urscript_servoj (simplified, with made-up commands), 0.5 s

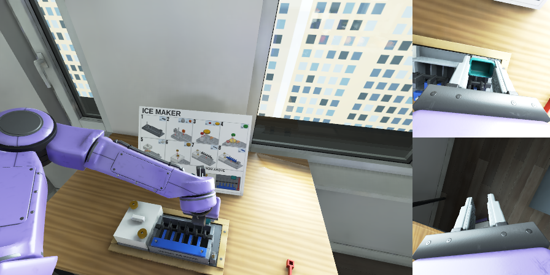R joints 97 122 104 129 41 119 16, 308 -549 234, 23 -30 -93, -78 -62 0, 27. L joints 116 44 54 129 53 77 74, 431 145 77, 30 4 -95, 15 -99 1, 43. Torso joints 694. Base. Camera 130 29 641, 73 27 -63, 34 -94 0
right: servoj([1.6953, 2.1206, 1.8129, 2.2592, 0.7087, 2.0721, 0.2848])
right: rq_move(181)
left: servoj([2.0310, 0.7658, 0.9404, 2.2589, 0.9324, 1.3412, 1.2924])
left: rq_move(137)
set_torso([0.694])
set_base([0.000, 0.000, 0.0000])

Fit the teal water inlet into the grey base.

right: servoj([1.6946, 2.1189, 1.8140, 2.2592, 0.7080, 2.0736, 0.2854])
left: servoj([2.0303, 0.7773, 0.9333, 2.2578, 0.9324, 1.3348, 1.2806])
left: rq_move(164)
set_base([0.000, 0.000, -0.0002])
